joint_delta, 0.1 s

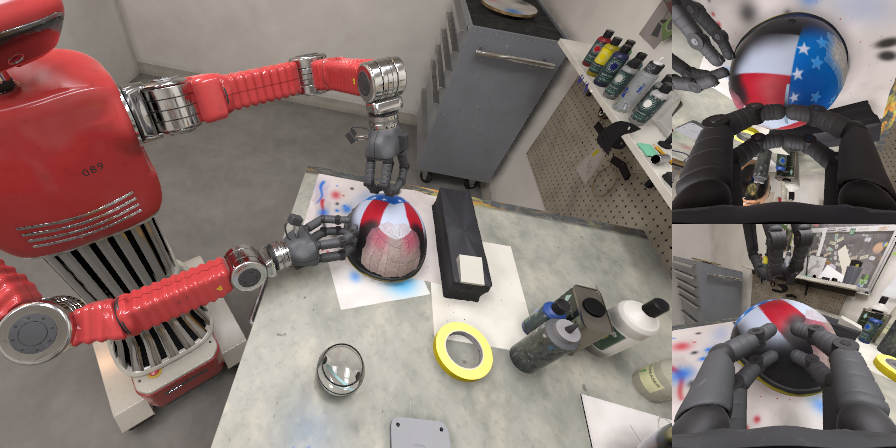R joints 67 -19 -82 68 34 -4 97, 437 458 81, 14 99 2, 96 -14 23, 14, tips 18 -15 147, 18 15 146, -18 15 146, -18 -15 147. L joints 124 98 -90 111 -92 93 123, 430 563 147, 37 4 -93, -33 94 -9, 0, tips 18 8 131, 18 -6 131, -18 -6 131, -18 6 131. Torso joints 294. Camera 770 104 659, -48 45 -76, 58 81 11

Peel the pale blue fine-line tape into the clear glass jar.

R501498497495501504501501t500500500i500500500m500501500r500500500 L505478517497524496476500t500498500i500504498m500505498r500495498
